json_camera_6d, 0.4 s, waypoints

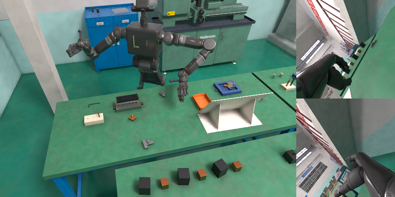R -476 -335 1334, 59 41 -70, -81 31 -50, 96, tips 15 -12 123, 21 106 124, 4 106 125, -13 107 122, -28 104 102. L 253 12 1444, 13 99 -7, 35 2 94, 28, tips 15 -25 125, 24 -68 125, 7 -68 125, -10 -40 66, -21 -39 59. Base. Camera 1081, -2 -76 -65
{"right": {"position": [-0.476, -0.335, 1.334], "rotation": [-0.014, -0.860, -0.510, -0.810, 0.309, -0.498], "gripper": 0.096, "thumb": [0.015, -0.012, 0.123], "index": [0.021, 0.106, 0.124], "middle": [0.004, 0.106, 0.125], "ring": [-0.013, 0.107, 0.122], "little": [-0.028, 0.104, 0.102]}, "left": {"position": [0.253, 0.012, 1.444], "rotation": [-0.926, 0.149, 0.347, 0.353, 0.016, 0.936], "gripper": 0.028, "thumb": [0.015, -0.025, 0.125], "index": [0.024, -0.068, 0.125], "middle": [0.007, -0.068, 0.125], "ring": [-0.010, -0.040, 0.066], "little": [-0.021, -0.039, 0.059]}, "base": [0.000, 0.000, 0.000]}

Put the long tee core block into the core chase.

{"right": {"position": [-0.478, -0.334, 1.334], "rotation": [-0.013, -0.860, -0.510, -0.810, 0.308, -0.498], "gripper": 0.096, "thumb": [0.015, -0.012, 0.123], "index": [0.021, 0.106, 0.124], "middle": [0.004, 0.106, 0.125], "ring": [-0.013, 0.107, 0.122], "little": [-0.028, 0.104, 0.102]}, "left": {"position": [0.251, 0.012, 1.444], "rotation": [-0.926, 0.151, 0.347, 0.353, 0.015, 0.936], "gripper": 0.027, "thumb": [0.015, -0.026, 0.124], "index": [0.024, -0.068, 0.125], "middle": [0.007, -0.068, 0.125], "ring": [-0.010, -0.040, 0.066], "little": [-0.021, -0.039, 0.059]}, "base": [0.046, -0.034, -0.193]}
